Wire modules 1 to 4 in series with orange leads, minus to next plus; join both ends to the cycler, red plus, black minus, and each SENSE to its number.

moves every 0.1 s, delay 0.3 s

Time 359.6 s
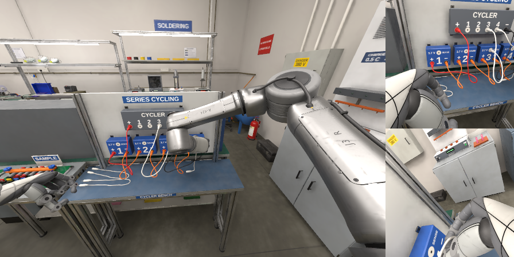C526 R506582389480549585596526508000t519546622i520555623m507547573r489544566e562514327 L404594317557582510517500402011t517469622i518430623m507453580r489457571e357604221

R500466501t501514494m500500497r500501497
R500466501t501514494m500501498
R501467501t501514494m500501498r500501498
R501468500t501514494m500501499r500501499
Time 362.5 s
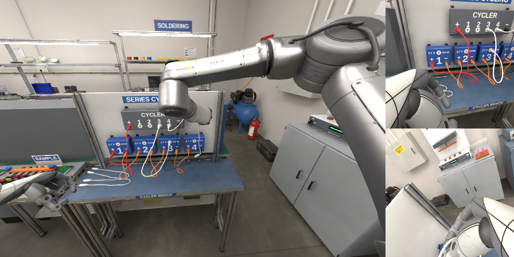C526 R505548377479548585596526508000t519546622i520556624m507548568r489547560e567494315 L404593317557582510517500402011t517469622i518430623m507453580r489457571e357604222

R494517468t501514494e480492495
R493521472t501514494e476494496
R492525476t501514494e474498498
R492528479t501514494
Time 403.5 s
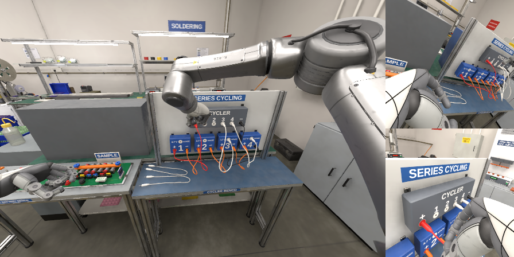C526 R506557380484590541588493548000t518543622i520556624m507547573r489544565e569496317 L410579316588547496500491400011t517469622i518430623m507453580r489457571e362613230

R531527522501516498500
R521527517501512499500
R513522512501508499500
R508512506
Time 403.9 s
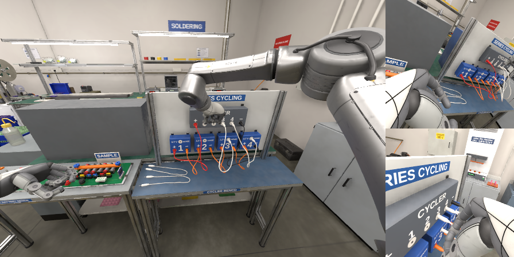C526 R526563391498590544597492522000t518543622i520556624m507547573r489544566e573503320 L409579316588547496500491400011t517469622i518430623m507453580r489457571e362613230

hold
hold
hold
R497489485500494501500
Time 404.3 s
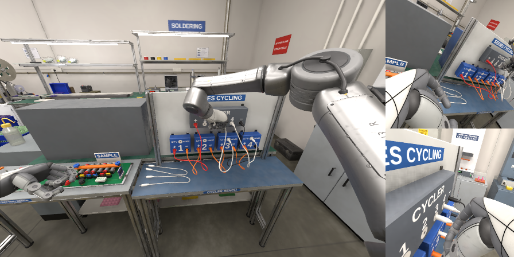C526 R531571396503590544599490512000t518543622i520556624m507547573r489544566e571507323 L410579315588547496500491400011t517469622i518430623m507453580r489457571e362613229

R493480470500487501500t500498500i500503500m500500502r500500501e517479484
R488483460500484501500t499491500i499510500r500499504
R481495458499484501500t498488500i498514500m500501504r500499505
R474505461498483501500t498490500i498512500m500500505r500499504
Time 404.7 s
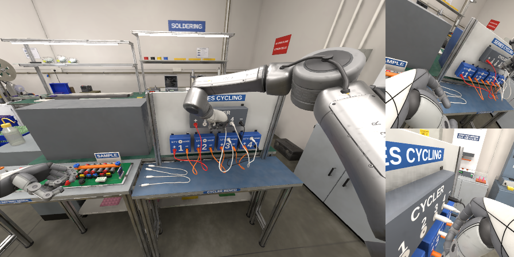C526 R530569394501590544598491515000t518543622i520556624m507547573r489544566e573505321 L410579315588547496500491400011t517469622i518430623m507453580r489457571e362613229

R469512464498483501500i499506500
R468516468498483502500r500500501
R466518471499483502500
R465521475499483501500i500499500
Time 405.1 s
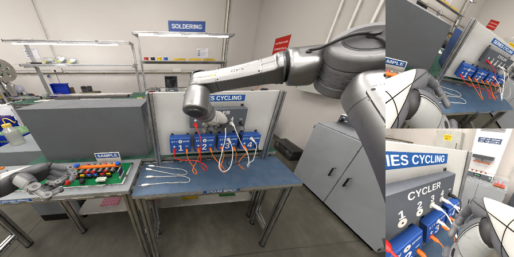C526 R521566377489590543591492540010t517533622i519569624m507548578r489543570e579498316 L409578316588547496500492400011t517469622i518430623m507453580r489457571e362613230

R463524478499483501500t500501500
R463525483499483502500e480510510
R463526486499483502500e479512510
R463527489499483501500e479516512
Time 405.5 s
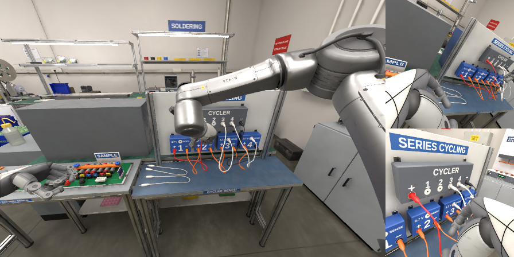C526 R503576363476590537576494564012t516531622i518571624m507547580r489543571e572500319 L410578316588547496500491400011t517469622i518430623m507453580r489457571e362613230

R463528493499483501500e479519513
R462529496499483502500e480521513
R463530499499483502500
R464531503499483502500
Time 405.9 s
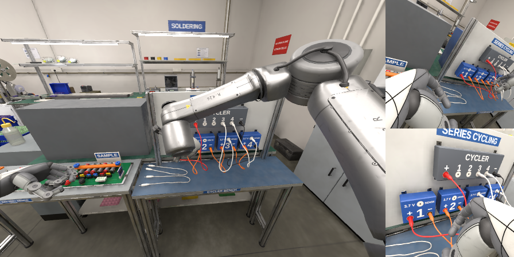C526 R488586358468590529560496580011t517531622i518570624m507547580r489543571e565504322 L410578316588547496500491400011t517469622i518430623m507453580r489457571e362613230

R465531506500483502500
R465532509500483502500
R466533512500483502500
R469533516500483502500
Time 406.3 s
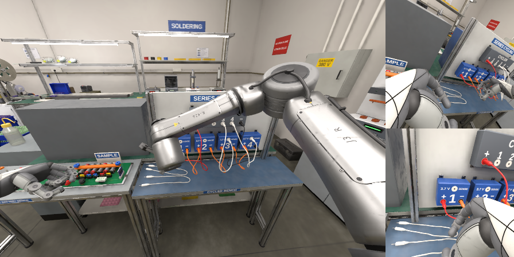C526 R471600357460590518538498592011t517531622i518570624m507547580r489543571e556514327 L410579316588547496500491400011t517469622i518430623m507453580r489457571e362613230

R472534519499483502500
R475536521500483502500
R478536522500483502500
R485535519500486502500e490531503
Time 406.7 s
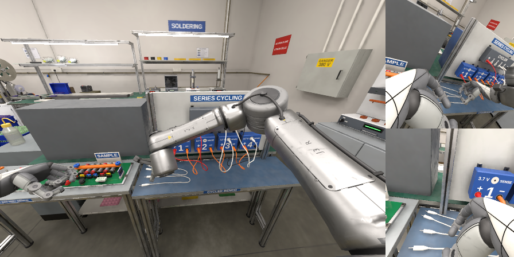C526 R455615361456589506513500599011t517531622i518570624m507547580r489543571e550528332 L410579315588547496500491400011t517469622i518430623m507453580r489457571e362613230

R493530514500489502500
R498517508501494502500
R501505504
hold
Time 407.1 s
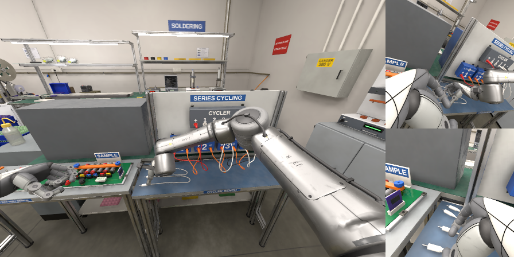C526 R445631369454589493488501599011t517531622i518570624m507547580r489543571e545542334 L410579315588547496500491400011t517469622i518430623m507453580r489457571e362613229

hold
hold
hold
R495506498
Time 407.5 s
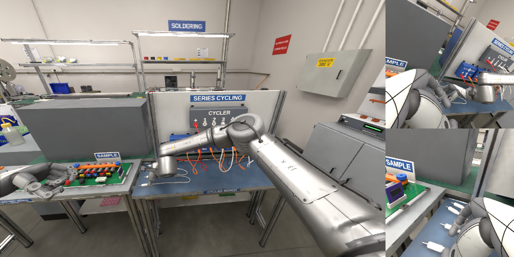C526 R444636371453588491483500598011t517531622i518570624m507547580r489543571e544546334 L410578315588547496500491400011t517469622i518430623m507453580r489457571e362613230

R489513496500501499500t500504499i500495498m500500499r500500499
R489514496t500501500i500499500m500500501r500500501
R493512497t500503499i500497499m499500500r500500499
R497510498t500499501i500501501m500500501r500500501
R500508499
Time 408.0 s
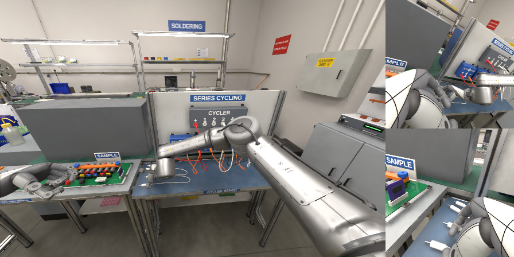C526 R441639371454588492483501599010t517532622i518569623m507547580r489543571e541549334 L410578315588547496500491400011t517469622i518430623m507453580r489457571e362613230

hold
R501502499
Ri499501501
hold
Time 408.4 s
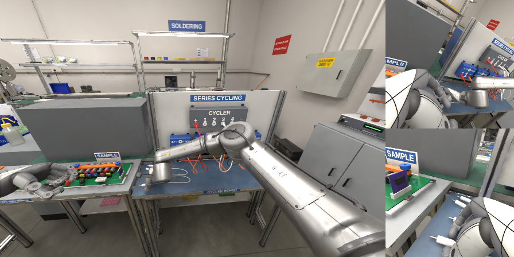C526 R439643370454588492483501599008t517533622i519568623m507547580r489543572e538553334 L410578315588547496500491400011t517469622i518430623m507453580r489457571e362613230

Rt500500501i500500501
Rt500504501i500496501
hold
Rt500504500i500495500
Rt501505500i501495500
hold
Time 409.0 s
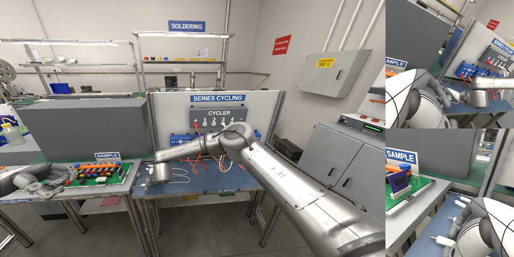C526 R439643371454588492484500599007t517534622i518567623m507547580r489543572e538553334 L410579316588547496500491400011t517469622i518430623m507453580r489457571e362613230

Rt500501500i500499500r500500499
Rt501506498i501494497m500500498r500500497
Rt501511496i502489494m500500496
Rt501512496i502488494r500500497
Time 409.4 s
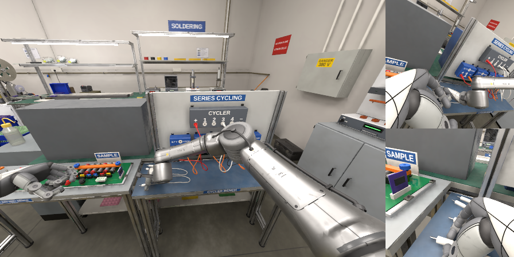C526 R439643371454588492484500599000t518538622i519562624m507547580r489543572e538553334 L410579316588547496500491400011t517469622i518430623m507453580r489457571e362613230

Rt501512496m500500497r500500497
Rt501512496m500500497r500500497
Rt501512496m500500497r500500497
Rt501512496m500500497r500501497
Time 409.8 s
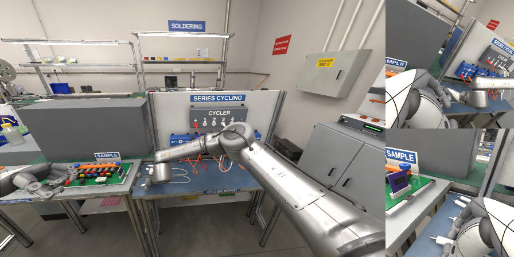C526 R439643370454588492484501599000t518539621i519561623m507547576r489543568e538553334 L410578316588547496500491400011t517469622i518430623m507453580r489457571e362613230

Rt501512496m500500497r500501497
Rt501512496m500500497r500501497
Rt501512496m500500497r500501497
Rt501512496m500500497
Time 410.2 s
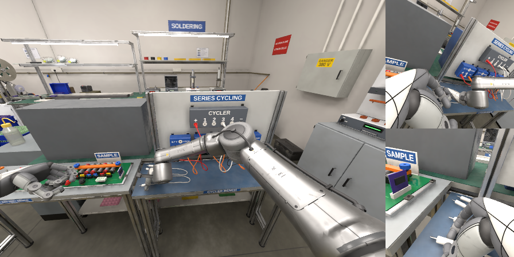C526 R439643370454588492484501599000t518539621i519561623m507547572r489544564e538553334 L410578316588547496500491400011t517469622i518430623m507453580r489457571e362613230

Rt501512496m500501498r500501499
Rt501512496m500501498r500502499
Rt501512496
Rt501512496
Rt501512496
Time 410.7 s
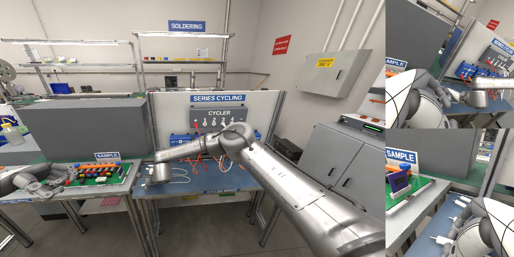C526 R439643370454588492484501599000t518539621i519561623m507548567r489547560e538553334 L410578316588547496500491400011t517469622i518430623m507453580r489457571e362613230

Rt501515494i503486492m500500501r500499500
R501502499t503524489i505477486r500499501
R501503499t503529486i505474482
R501503499t503529486
Rt503529485r500500499
Rt503529485m500500499
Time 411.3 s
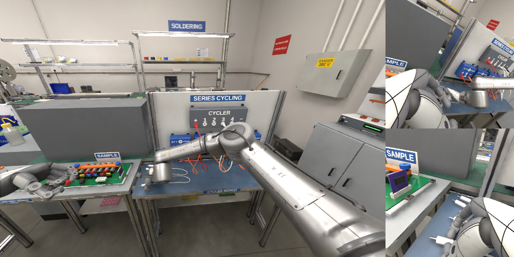C526 R439644371454588492484501599000t518540621i521560622m507548568r489546560e538553334 L410578316588547496500491400011t517469622i518430623m507453580r489457571e362613230

Rt503529485
Rt503529486
Rt503529486
Rt503529486
Rt503529486r500501500
Rt503529485
R501499499501500500500t503529485
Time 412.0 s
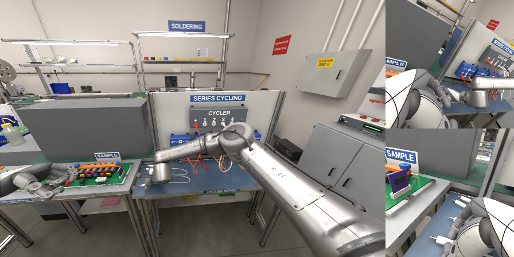C526 R439644371454588492483501599000t518540621i520560622m507548567r489546560e538553334 L410578316588547496500491400011t517469622i518430623m507453580r489457571e362613230

R502492499t503529485
R504479499501503501500t504529485
R508466498501507500500t503524488i504478486
R513457497500512499500t502519492i503483491m500501498r500501499
R517452496500515499500t502516494i502486493m500501499
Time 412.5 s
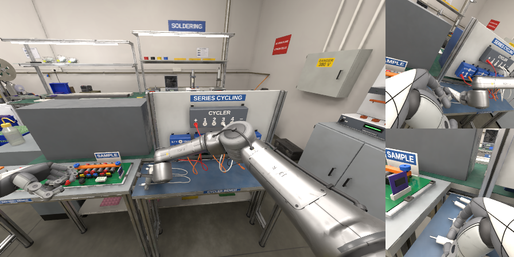C526 R440640370454588494485499599000t518540621i520560622m507548567r489547560e540550333 L410579315588547496500491400011t517469622i518430623m507453580r489457571e362613229

R520451496501516499500t502519492i503483491
R523452497501517499500t503522490i505480488m500500501r500499500e506461493
R524452497500517499500t503525487i505477485
R525453498500517499500t504528485i506475483r500499501
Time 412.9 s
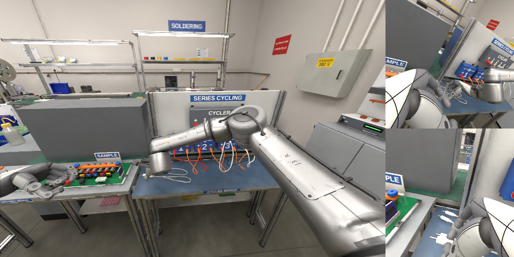C526 R445623370454589503503499600000t518540622i519561623m507549566r489548559e543539333 L410578315588547496500491400011t517469622i518430623m507453580r489457571e362613230

R527455499500517498500t504529484i506474482
R529456499500517498500t504530483i506473481
R530457499500517499500t504530483
R531457500500517499500t504530483
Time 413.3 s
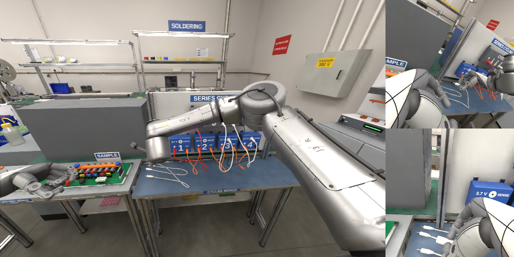C526 R457600370458589517532497595000t518540622i519560623m507549567r489547560e548519329 L410579315588547496500491400011t517469622i518430623m507453580r489457571e362613230

R533459502500517498500t504530483
R534460503500517498500t504530483
R536462504500517499500t504530483
R538464505500517499500t504530483
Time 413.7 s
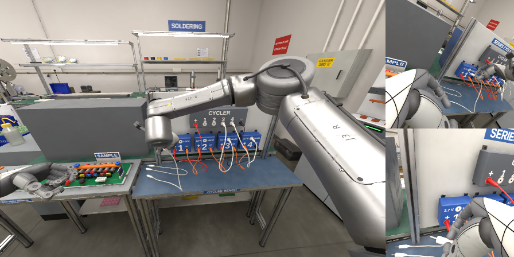C526 R469584371463589526552496586000t518540622i519560623m507549567r489547560e553510325 L410579315588547496500491400011t517469622i518430623m507453580r489457571e362613230

R540466507500517498500t504530483
R541468508501518498500t504530483
R543473510501518498500t504530483e512487491
R545477513500517499500t504530483e513490492
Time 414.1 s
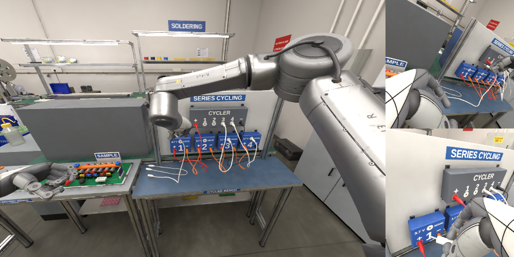C526 R485568374472589535571495570000t518540622i519560623m507549567r489547560e560501320 L410579316588547496500491400011t517469622i518430623m507453580r489457571e362613230

R546484516500517499500t504530483
R547491518501517499500t504530483
R545501520501517498500t504530483
R543510522500517498500t504528485i506475483
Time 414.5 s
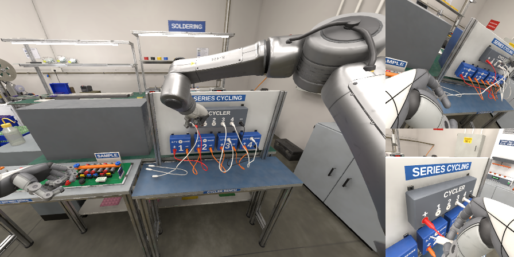C526 R504558379483590541587494549000t518540622i519560623m507549567r489547560e567495316 L410579316588547496500491400011t517469622i518430623m507453580r489457571e362613230

R537520523501517499500t504529485i506474483
R531526522501516499500t503525488i504478487
R521527517501512499500t503524489i504479488
R513522511501508499500t502519491i503483491m500500499r500501499
